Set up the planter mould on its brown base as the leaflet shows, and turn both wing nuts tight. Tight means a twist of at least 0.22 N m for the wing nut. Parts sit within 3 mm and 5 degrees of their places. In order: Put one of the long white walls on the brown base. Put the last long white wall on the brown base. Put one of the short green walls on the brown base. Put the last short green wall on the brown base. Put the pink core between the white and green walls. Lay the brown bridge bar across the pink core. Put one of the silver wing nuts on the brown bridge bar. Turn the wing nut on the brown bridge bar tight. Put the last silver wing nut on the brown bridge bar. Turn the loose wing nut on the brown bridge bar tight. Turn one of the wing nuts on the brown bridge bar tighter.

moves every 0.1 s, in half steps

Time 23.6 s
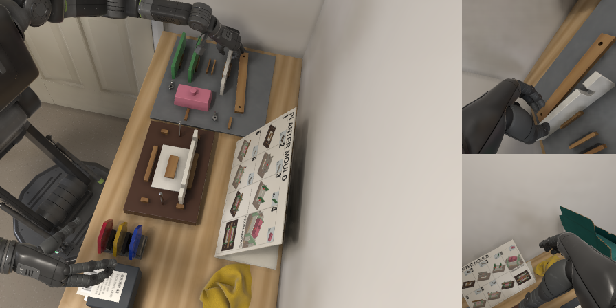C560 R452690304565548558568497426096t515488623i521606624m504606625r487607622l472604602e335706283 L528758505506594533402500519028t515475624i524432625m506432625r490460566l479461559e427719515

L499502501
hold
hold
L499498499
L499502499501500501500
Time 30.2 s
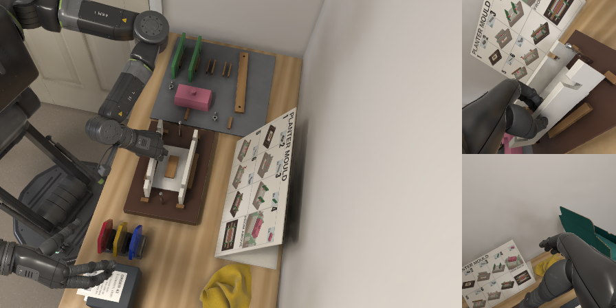C560 R452690304566548558568497426096t515488623i521606624m504606625r487607622l472604602e335706283 L468757393505594534401499516008t515464624i524441625m506442626r490457555l478458551e467689453

hold
hold
Lt498491497m500506497
hold
L500498506
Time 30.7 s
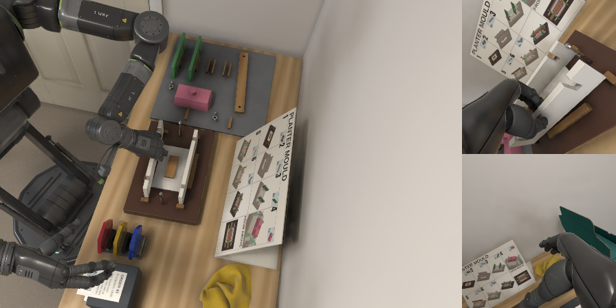C560 R452690304566548558568497426096t515488623i521606624m504606625r487607622l472604602e335706283 L468758393505594534401499516008t515465624i524441625m507442626r490457555l478458551e467690453

L498498507
hold
hold
hold
L500498503502502496500
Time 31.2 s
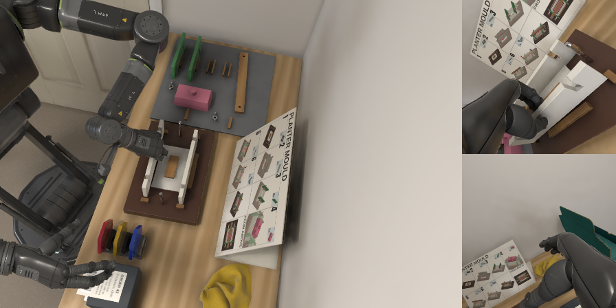C560 R452690304566548558568497426096t515488623i521606624m504606625r487607622l472604602e335706283 L468758394505594534401499516008t515465624i524441625m507442626r490457555l478458551e467690453

L500502503503504492500
L500506503503504492500
L498508504
L497508503501502499500
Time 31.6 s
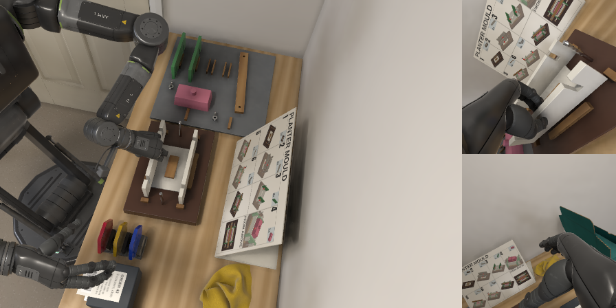C560 R452690304566548558568497426096t515488623i521606624m504606625r487607622l472604602e335706283 L469759394510593536402503518008t515465624i524441625m507442626r490457555l478458551e467690452

L496506498
L496504498500500500500
L497506500
L498508504497500500500
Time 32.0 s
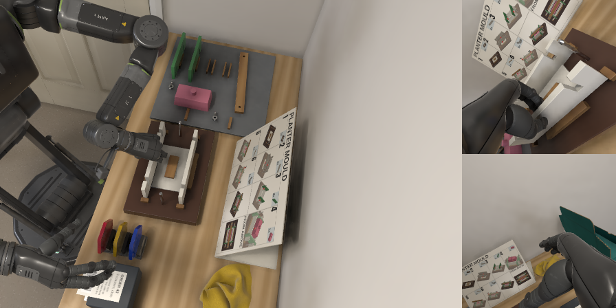C560 R452690304566548558568497426096t515488623i521606624m504606625r487607622l472604602e335706283 L468761394510593536402503519008t515465624i524441625m507442626r490457555l478458551e466692451

L500510506496500501500
L500508506496500501500
L500508506496500501500t500490497i500503499m499507496
L500506506
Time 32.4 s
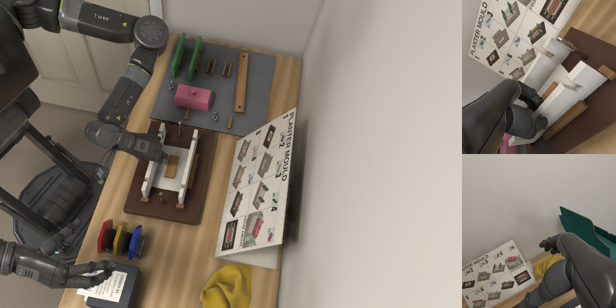C560 R452690304566548558568497426096t515488623i521606624m504606625r487607622l472604602e335706283 L468763394509594534402503519008t515465624i524441625m507442625r490457555l478458551e466693453

L500502503497500500500
L500500503
hold
hold
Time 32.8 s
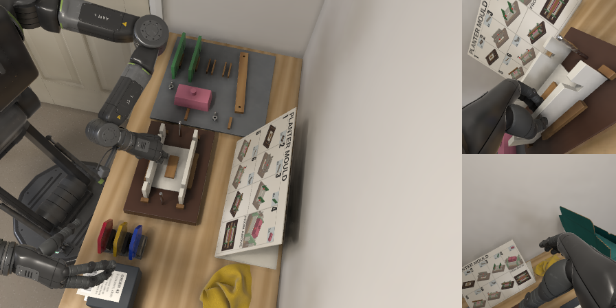C560 R452690304566548558568497426096t515488623i521606624m504606625r487607622l472604602e335706283 L468764394509594533402503519008t515465624i524442625m506442625r490457555l478458551e466693453

Lt500494498i499501499m500504498
Lt500499500i500501500m500501500
Lt500501500i500499500m500499500
Lt500501500i500498500m500498500
Lt500502500m500498500
Lt500502500i500497500m500497500
Lt500507500i500493500m500493500r500502502l500501502
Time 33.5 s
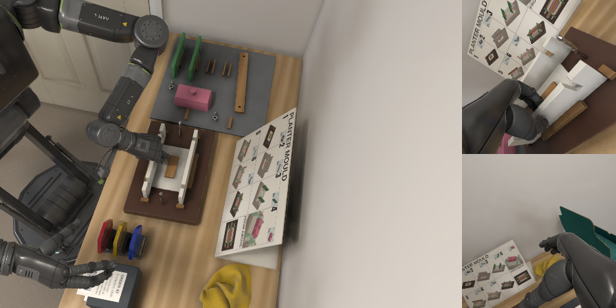C560 R452690304565548558568497426096t515488623i521606624m504606625r487607622l472604602e335706283 L468764394509594533402503519014t515467624i524439625m506439625r490457555l478458551e466693453

Lr500501504l500501503
Lr500502507l501502506
Ll500500504
L499494501r500500504l500500502
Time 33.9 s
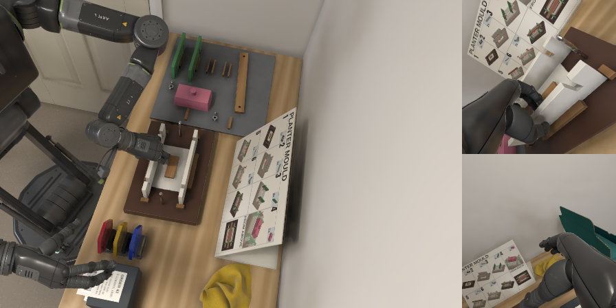C560 R452690304566548558568497426096t515488623i521606624m504606625r487607622l472604602e335706283 L468764394509594533402503519026t515473624i524433625m506433625r490459562l478460556e466693453

L499484501r500500502l500500502
L500466503r500500502
L501444507499500499500r500500502e505466506
L505430514496500498500i500500501r500500502l501500501e508456523
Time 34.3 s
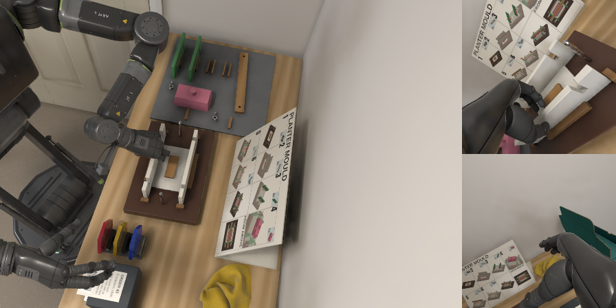C560 R452690304565548558568497426096t515488623i521606624m504606625r487607622l472604602e335706283 L468758394509594532402503519026t515474624i524433625m506433625r490459565l478460558e467690454

L515426530490502495500r500501501l501500501e507456554
L525436550483504494500t500501500i500499500m500499500e500462585
L539450573475506491500l500501501
L548468589469506491500m500499500
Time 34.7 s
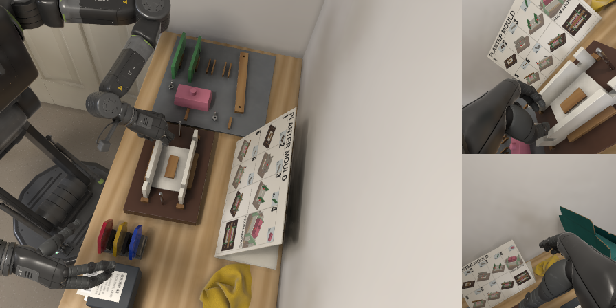C560 R452690304566548558568497426096t515488623i521606624m504606625r487607622l472604602e335706283 L473745402514597522403509520027t515474624i524432625m506432625r490460566l479461559e467682471

L552478599469506488500
L549484602473506489500
L548486603479506489500e421490649
L545488606485504490500e411488633
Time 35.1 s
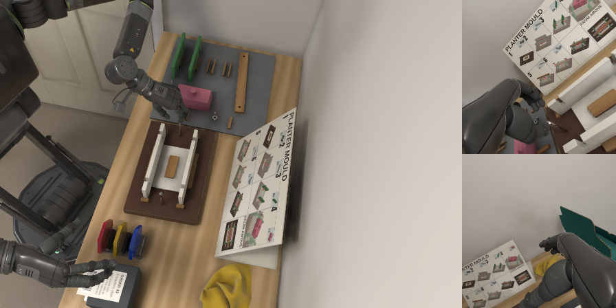C560 R452690304565548558568497426096t515488623i521606624m504606625r487607622l472604602e335706283 L484742422521598503405520522028t514474624i524432625m506432625r490460566l478461559e455681503

L539490606490502490500e407488617
L534494609495502491500
L526498610
L521502612503500497500
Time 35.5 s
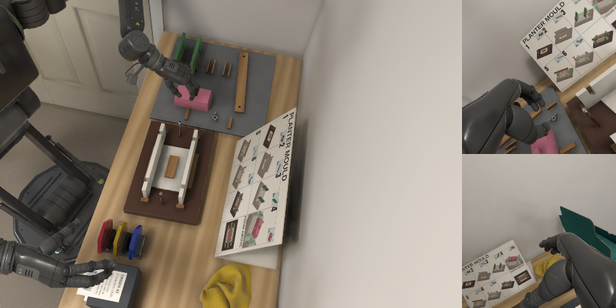C560 R452690304565548558568497426096t515488623i521606624m504606625r487607622l472604602e335706283 L491741440527596498406526522028t514474624i524432625m506432625r490460566l478461559e436679524

L511506611507498499500
L504512612508498500500
L495516609511496503500
L488518607514496506500
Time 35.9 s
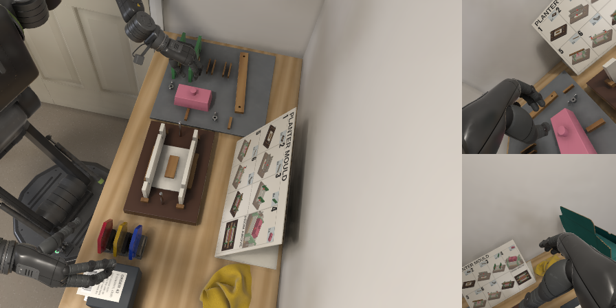C560 R452690304566548558568497426096t515488623i521606624m504606625r487607622l472604602e335706283 L493743466526596504406525522028t514474624i524432625m506432625r490460566l478461559e418677534

L483520604515496508500
L478522603515496510500e436492519
L473526602517494512500e436490516
L470528602517494515500e449486510
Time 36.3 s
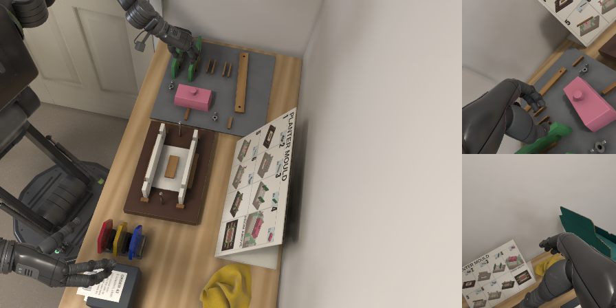C560 R452689304566548558568497426096t515488623i521606624m504606625r487607622l472604602e335706283 L488748487520597515404516522028t514474624i524432625m506432625r490460566l478461559e404675538

L466534598518494516500e457484507
L470532588515494516500
L474536571514494515500
L481530553510496510500
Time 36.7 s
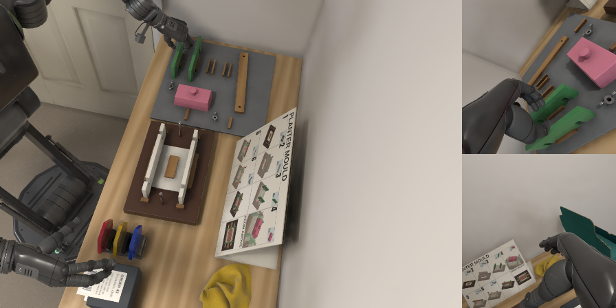C560 R451689305566548558568497426096t515488623i521606624m504606625r487607622l472604602e335706283 L481755506509596526402504519028t514474624i524432625m506432625r490460566l478461559e398672539

L488524531505498506500
L494516514
R500500497 L497508503503500500500
hold
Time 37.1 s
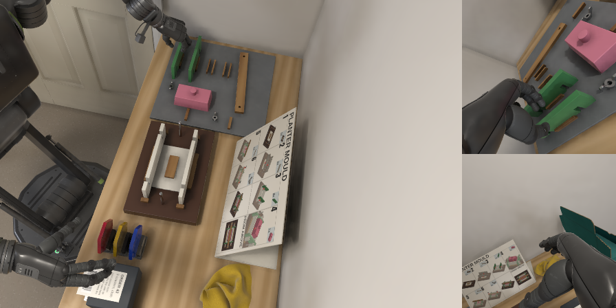C560 R452689305566548558568497426096t515488623i521606624m504606625r487607622l472604602e335706283 L480759511506596528402501518028t514474624i524432625m506432625r490460566l478461559e397671539

hold
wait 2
L501498499
L503498494
hold
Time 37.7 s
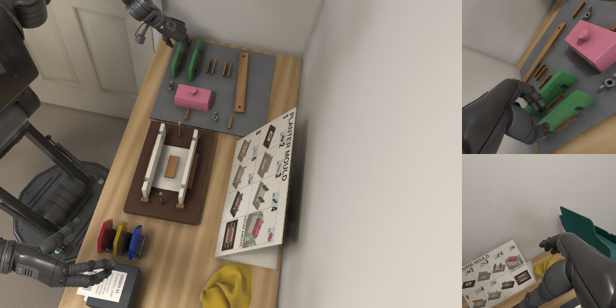C560 R452690304566548558568497426096t515488623i521606624m504606625r487607622l472604602e335706283 L480759510506596529402501518028t514474624i524432625m506432625r490460566l478461559e398672539

hold
hold
L500504497
L500510497500500503500
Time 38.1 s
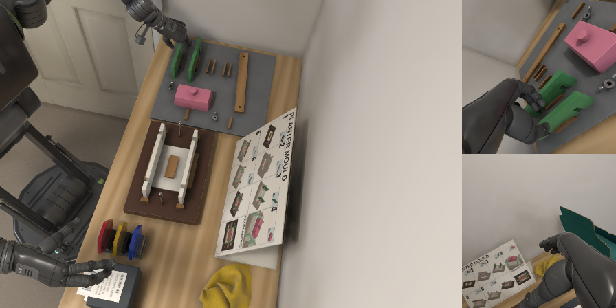C560 R452690304566548558568497426096t515488623i521606624m504606625r487607622l472604602e335706283 L480760510506596529402501518028t514474624i524432625m506432625r490460566l478461559e398672539

L500518497
L500524497
L500528497
L500528497
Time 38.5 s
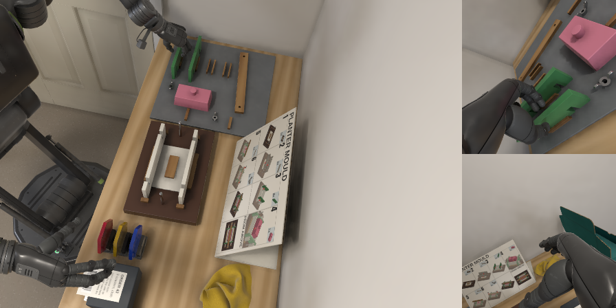C560 R452690304566548558568497426096t515488623i521606624m504606625r487607622l472604602e335706283 L480765510505596529402499518028t514474624i524432625m506432625r490460566l478461559e401673539

L500522500
L500514500
L499506499
hold
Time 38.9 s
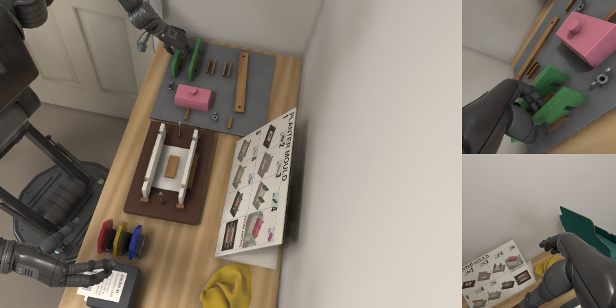C560 R452690305566548558568497426096t515488623i521606624m504606625r487607622l472604602e335706283 L480768510505596529402500518028t514474624i524432625m506432625r490460566l478461559e403674539

hold
Lt501497500i500502500m500503500
L501498499t501495500i500504500m500505500
Li500504500m500505500
Lt500496500i500504500m500505500
